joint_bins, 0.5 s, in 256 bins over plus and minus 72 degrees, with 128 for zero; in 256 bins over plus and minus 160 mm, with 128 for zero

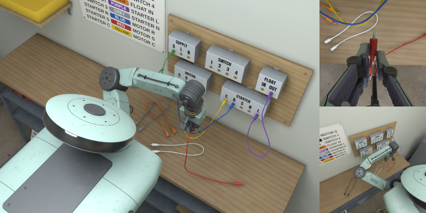R joints -47 110 50 126 -121 -107 -91, 523 -118 267, 17 0 -99, 1 -100 0, 11. Torso joints 621. Base. Camera -238 -488 1410, 52 37 -77, 56 -83 -1

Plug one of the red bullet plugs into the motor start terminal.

106 130 127 116 130 125 156 0 128 128 128 128
